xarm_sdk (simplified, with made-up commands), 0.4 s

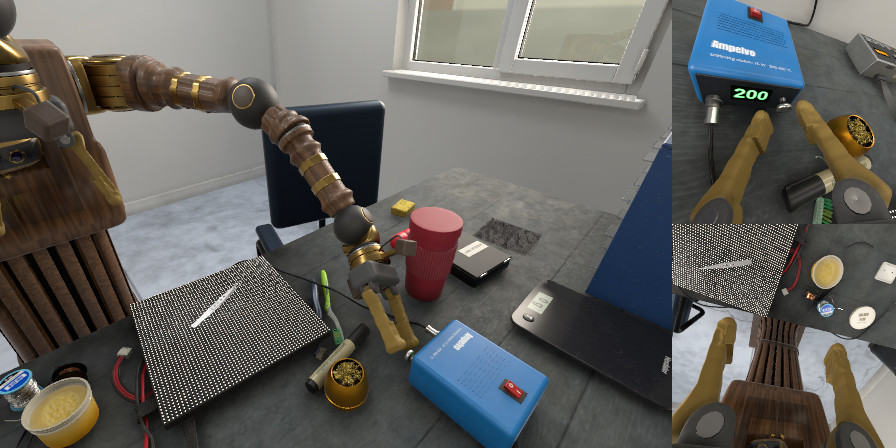R 427 58 254, 0 0 -100, 0 -100 0, 100. L 729 368 40, 82 -33 -47, -1 -83 56, 29. Camera 909 61 445, -63 59 -51, 68 73 1
right.set_servo_cartesian([426.9, 57.6, 254.2, 179.9, 0.1, 0.0])
right.set_gripper_position(850)
left.set_servo_cartesian([728.9, 367.7, 40.3, 129.5, -43.0, 39.0])
left.set_gripper_position(249)

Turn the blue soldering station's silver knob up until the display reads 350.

right.set_servo_cartesian([426.7, 57.6, 254.2, 179.9, 0.0, 0.0])
left.set_servo_cartesian([743.8, 360.4, 32.6, 128.4, -42.6, 39.4])
